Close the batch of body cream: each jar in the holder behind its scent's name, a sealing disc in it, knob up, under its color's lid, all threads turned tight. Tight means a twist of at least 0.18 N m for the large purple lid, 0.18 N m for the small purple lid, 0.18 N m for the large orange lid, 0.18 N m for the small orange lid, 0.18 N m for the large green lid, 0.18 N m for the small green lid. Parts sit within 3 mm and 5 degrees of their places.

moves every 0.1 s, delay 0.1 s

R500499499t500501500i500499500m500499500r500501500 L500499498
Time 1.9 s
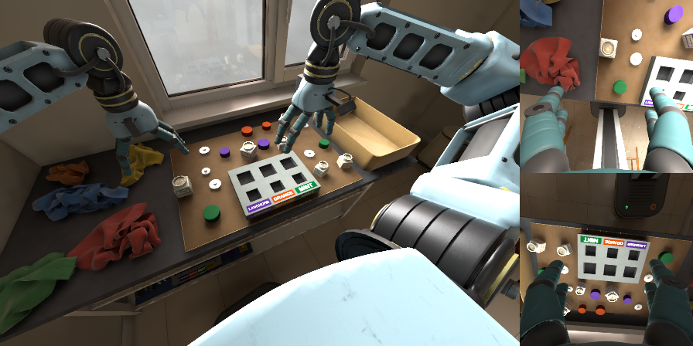C552 R532572333500600500414500449112t519434631i519566631m481566631r481434631e601535307 L440579323500600500586500551112t519566631i519434631m481434631r481566631e410536253 E470551

R506505503500497500500t500512500i500488500m500488500r500512500
R517514509500491500500e509522498
R531527519500484500500t500511499i500489499m500489499r500511499e515538495
R544538527501478500500t500511499i500490499m500490499r500510499 L500500499
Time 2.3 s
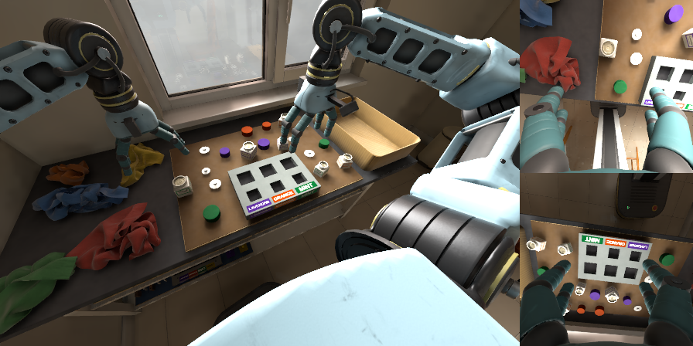C552 R535574335500600500416500445094t519445631i519556632m481556632r481444632e602537307 L441579322500600500586500551112t519566631i519434631m481434631r481566631e410536253 E470551

R553545533501474500500t500512500i500489500m500489500r500511500
R558549536501472499500t500511500i500488500m500488500r500512500
R560551536501471499500t500504500i500493500m500493500r500507500
R561551537501470499500t500513499i500480499m500480499r500520499
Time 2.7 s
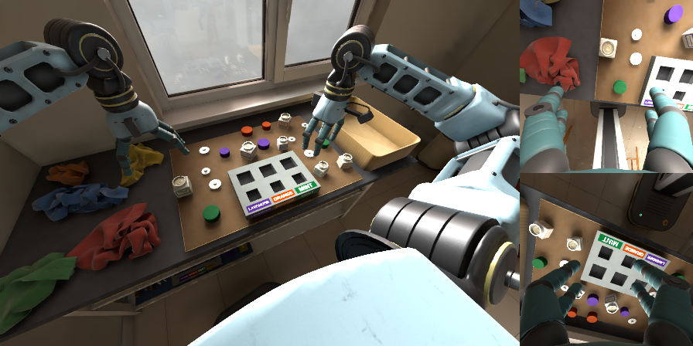C552 R550587345499600499434499425068t519459631i519543631m481543631r481457631e608552302 L440579322500600500586500551112t519566631i519434631m481434631r481566631e409536253 E470551

R561551537501470499500t500504500i500494500m500494500r500506500
R562551537501470499500t500512499i500482498m500482498r500518498
R562552537502470499500t500496500i500506500m500506500r500494500e506504490
R561552537502470499500
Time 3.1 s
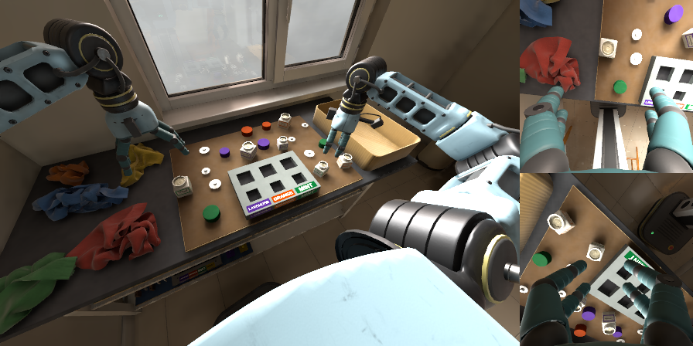C552 R566601356499600499457498410049t519466631i519532631m481532631r481468631e612560296 L440579322500600500586500551112t519566631i519434631m481434631r481566631e409536253 E470551

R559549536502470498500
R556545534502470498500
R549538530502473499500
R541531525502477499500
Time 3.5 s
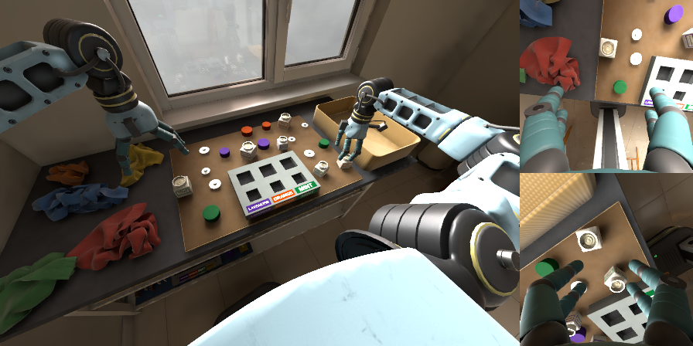C552 R586619368499600498491498400061t519462631i519538631m481538631r481462631e612559296 L440579322500600500586500551112t519566631i519434631m481434631r481566631e409536253 E470551

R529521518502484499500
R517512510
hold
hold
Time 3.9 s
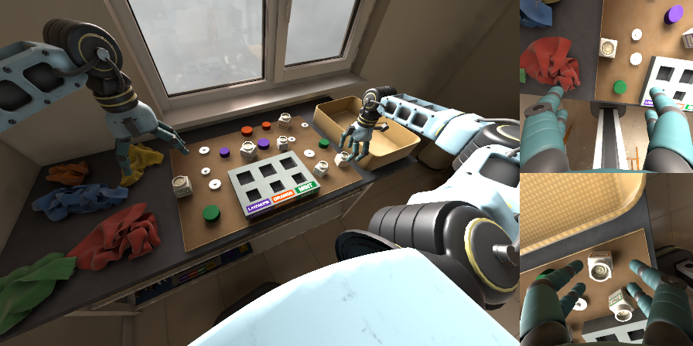C552 R595626374500600499508499400061t519462631i519539631m481539631r481461631e610557300 L440579322500600500586500551112t519566631i519434631m481434631r481566631e409536253 E470551

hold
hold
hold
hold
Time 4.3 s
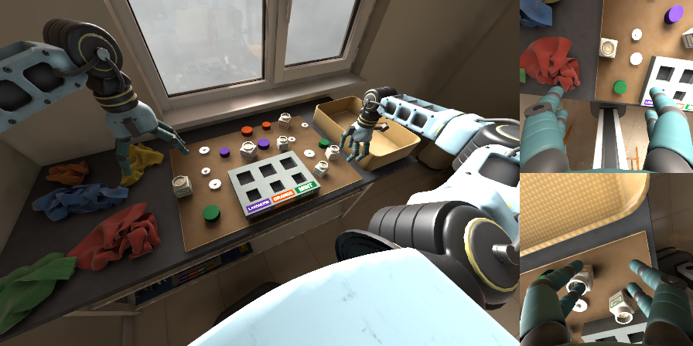C552 R595626374500600500509500400061t519462631i519539631m481539631r481461631e610557300 L440579322500600500586500551112t519566631i519434631m481434631r481566631e409536253 E470551

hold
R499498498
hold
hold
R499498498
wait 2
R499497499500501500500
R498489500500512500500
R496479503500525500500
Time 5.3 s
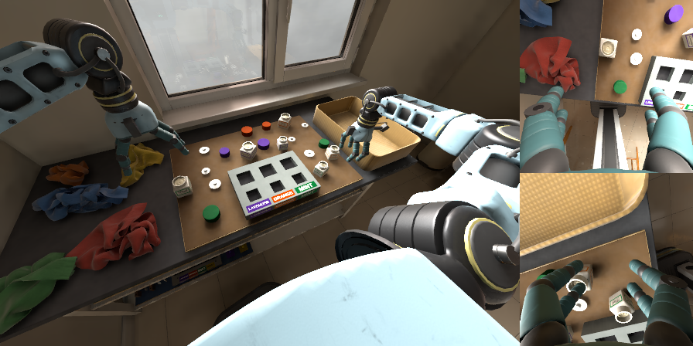C552 R595626374500600500508500400061t519462631i519539631m481539631r481461631e610557300 L440579322500600500586500551112t519566631i519434631m481434631r481566631e409536253 E470551

R493468508500542500500
R488463513500555500500
R482474521500563500500
R478492527500567500500
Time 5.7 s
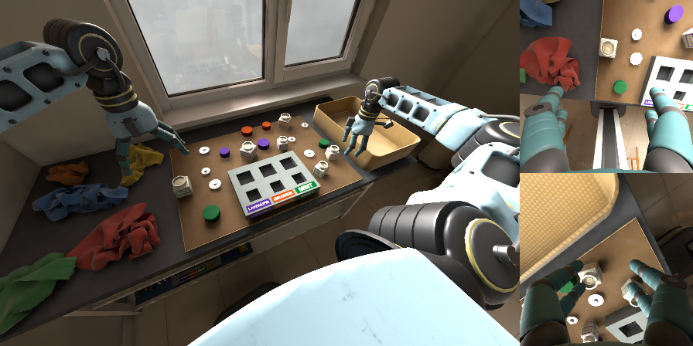C552 R593618376500600500473500404061t519462631i519539631m481539631r481461631e609556301 L440579322500600500586500551112t519566631i519434631m481434631r481566631e409536253 E470551

R478512527500569500500
R482525522501568500500
R488529514501559500500
R493527508501548500500
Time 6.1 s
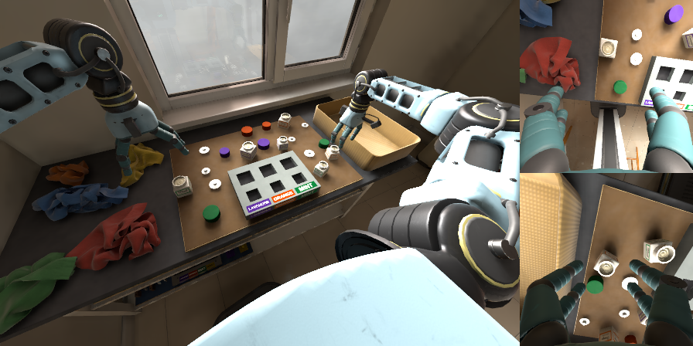C552 R588617384500600499422500437061t519462631i519539631m481539631r481461631e602552310 L440579322500600500586500551112t519566631i519434631m481434631r481566631e409536253 E470551

R496518503501531500500
hold
R499503499
hold
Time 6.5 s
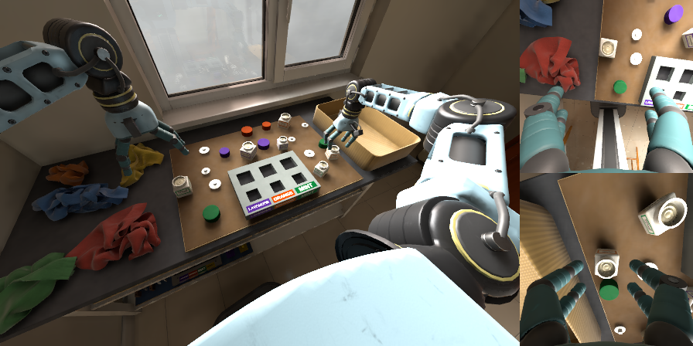C552 R585625387500600500401500484061t519462631i519539631m481539631r481461631e598553313 L440579322500600500586500551112t519566631i519434631m481434631r481566631e409536253 E470551

hold
hold
R500508499500501500500t500505500i500495500m500495500r500505500
R501516499500503500500
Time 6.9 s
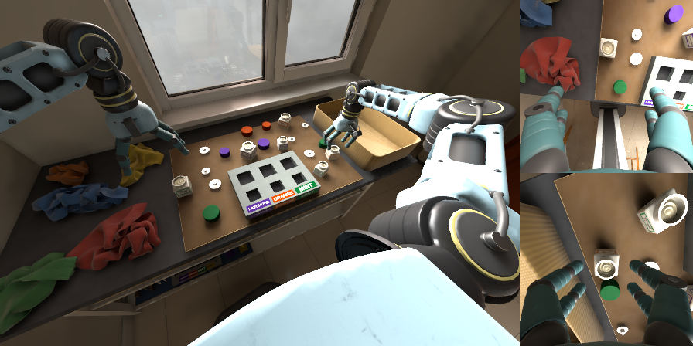C552 R585626387500600500401500485061t519462631i519539631m481539631r481461631e598553313 L440579322500600500586500551112t519566631i519434631m481434631r481566631e409536253 E470551

R501524499t500505500i500495500m500495500r500505500
R501525498500503501500t500505500i500495500m500495500r500505500
R500521498t500505500i500495500m500495500r500505500
R499515498t500505500i500495500m500495500r500505500
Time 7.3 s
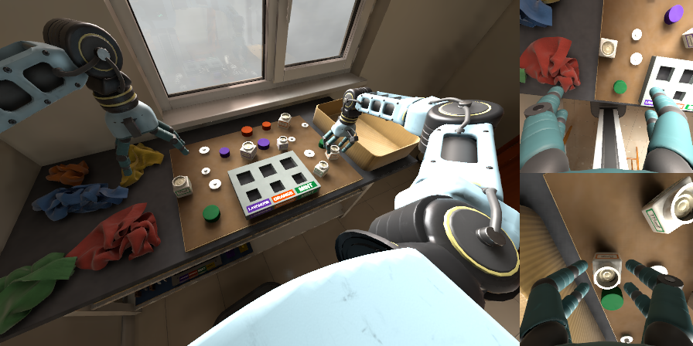C552 R586633387500600500401500488048t519468631i519533631m481533631r481467631e597554314 L440579322500600500586500551112t519566631i519434631m481434631r481566631e409536253 E470551

Rt500504500i500495500m500495500r500505500
Rt500504500i500495500m500495500r500505500
Rt500499500i500499500m500495500r500505500
Rt500505499i500491498m500491498r500509498
Rt500512497i500481495m500482495r500518495
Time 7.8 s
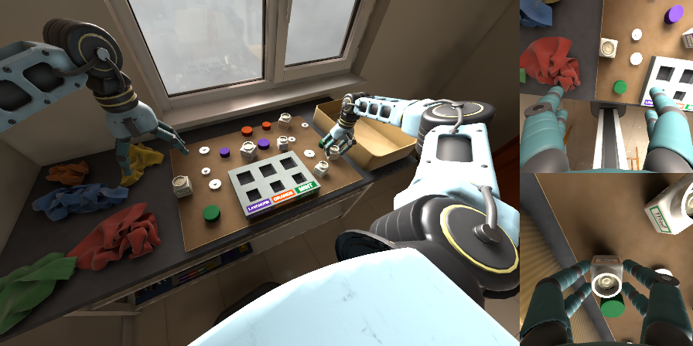C552 R585636387499600500401499489042t519471631i519529631m481529631r481472631e596555315 L440579322500600500586500551112t519566631i519434631m481434631r481566631e410536253 E470551

R500500499t500517495i500474491m500475491r500525491
Ri500475492
Rm500476492
Rr500524492
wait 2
R498489493500500499500
R497477486
R494462478
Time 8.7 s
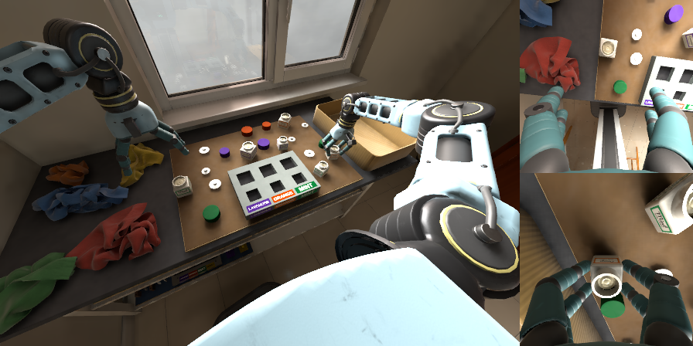C552 R585636387499600500401499489038t519473630i519528631m481527631r481473631e596555315 L440579322500600500586500551112t519566631i519434631m481434631r481566631e409536253 E470551

R493450472
R492443469
R492439469
R492441471
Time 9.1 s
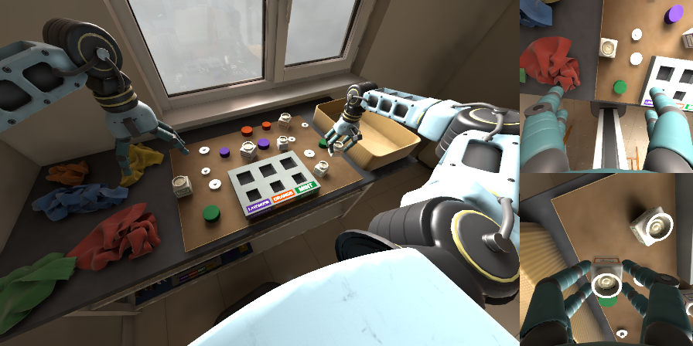C552 R584623380500600500401500489038t519473630i519528631m481527631r481473631e604554307 L440579322500600500586500551112t519566631i519434631m481434631r481566631e409536253 E470551

R493445474
R495453479
R496462484
R497475489
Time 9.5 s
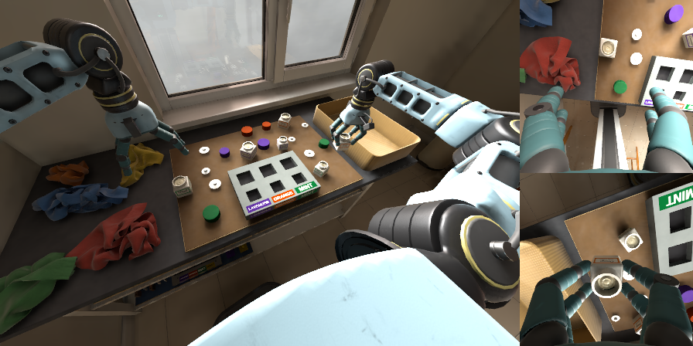C552 R582608373500600501401500489038t519473630i519528631m481527631r481473631e609555300 L440579322500600500586500551112t519566631i519434631m481434631r481566631e409536253 E470551

hold
hold
R500497498
hold
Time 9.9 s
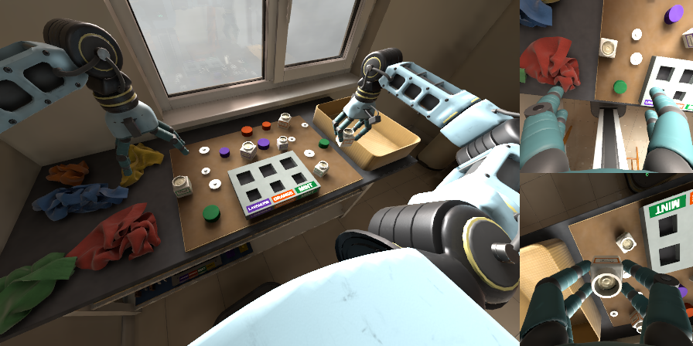C552 R581601370500600500401500489038t519473630i519528631m481527631r481473631e610555299 L440579322500600500586500551112t519566631i519434631m481434631r481566631e409536253 E470551

hold
B501498497
B505492487
B511483472
B517474457
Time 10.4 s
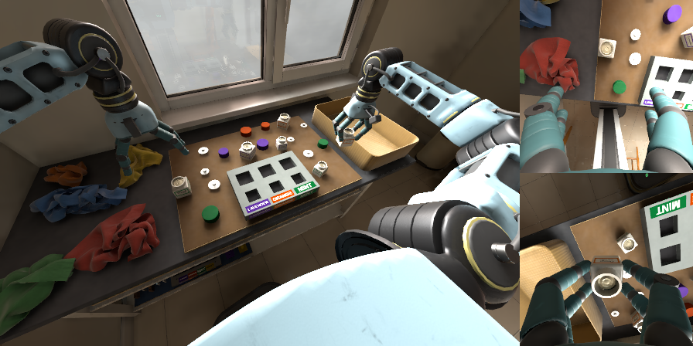C552 R581600370500600500401500489038t519473630i519528631m481527631r481473631e611555300 L440579323500600500586500551112t519566631i519434631m481434631r481566631e410536254 E470551

B521466445
B524460435
B526455427
B528453422
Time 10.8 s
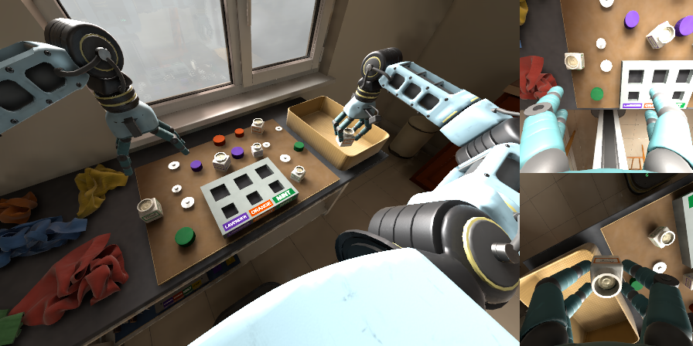C552 R581600370500600500401500489038t519473630i519528631m481527631r481473631e611555299 L441579323500600500586500551112t519566631i519434631m481434631r481566631e410536253 E470551

B528452421
B527453424
B526456430
B523462438
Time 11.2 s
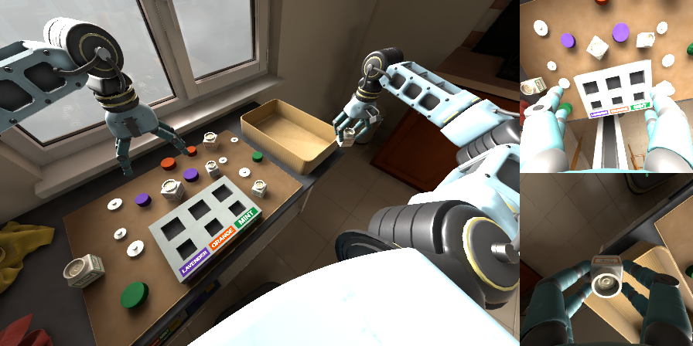C552 R581601369500600500401500489038t519473630i519528631m481527631r481473631e610555299 L441579322500600499586500551112t519566631i519434631m481434631r481566631e410536253 E470551

B519469449
B514477462
B509486477
B503495490
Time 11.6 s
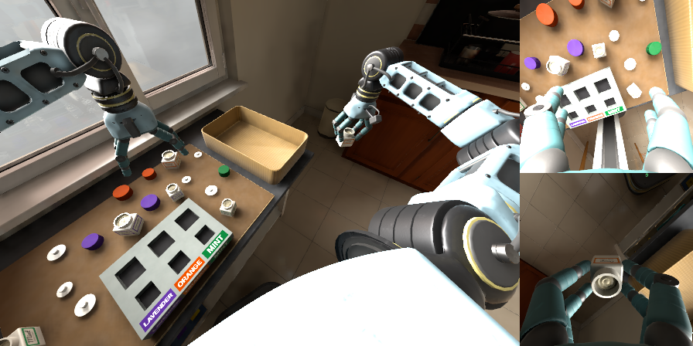C552 R581601369500600500401500489038t519473630i519528631m481527631r481473631e610555298 L440579322500600499586501551112t519566631i519434631m481434631r481566631e408536252 E470551

hold
hold
hold
R501501501
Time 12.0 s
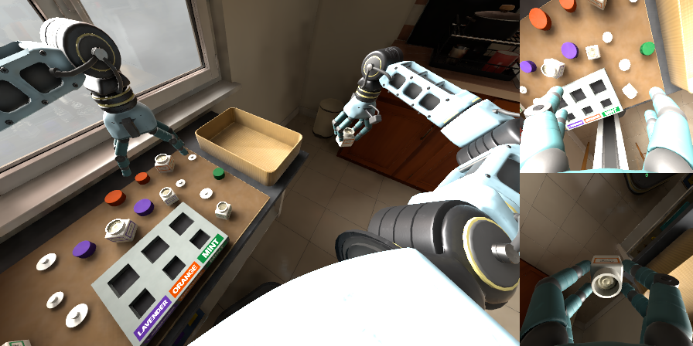C552 R581600369500600500401500489038t519473630i519528631m481527631r481473631e610555300 L440579322500600500586500551112t519566631i519434631m481434631r481566631e409536253 E470551

hold
hold
hold
hold
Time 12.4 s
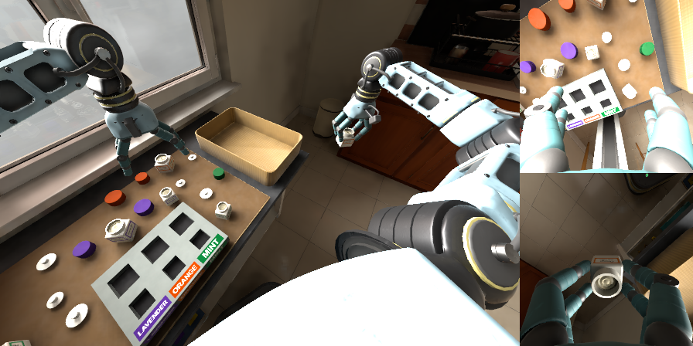C552 R581601370500600500401500489038t519473630i519528631m481527631r481473631e610555299 L440579322500600500586500551112t519566631i519434631m481434631r481566631e409536253 E470551

E512500
E539500
E572500
E597500
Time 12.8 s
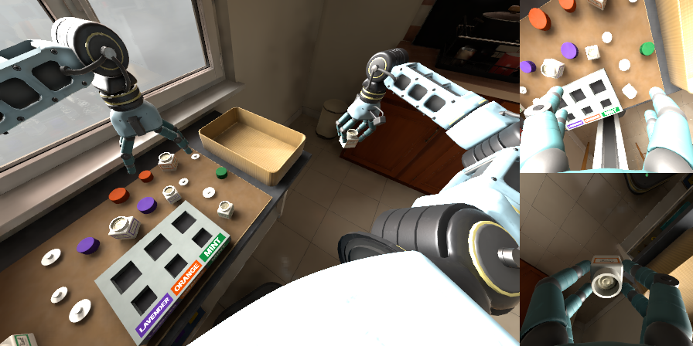C552 R584600368500600500400500490038t519473630i519528631m481527631r481473631e611555297 L442579324500600500587500549112t519566631i519434631m481434631r481566631e410536255 E471551

E603500
E587500
hold
hold
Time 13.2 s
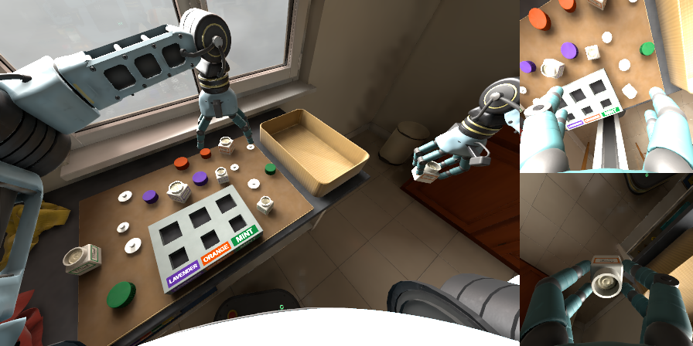C552 R629600330500600500404500527038t519473630i519528631m481527631r481473631e629555254 L481579340500600500599500514112t519566631i519434631m481434631r481566631e426536287 E492551

hold
hold
hold
hold
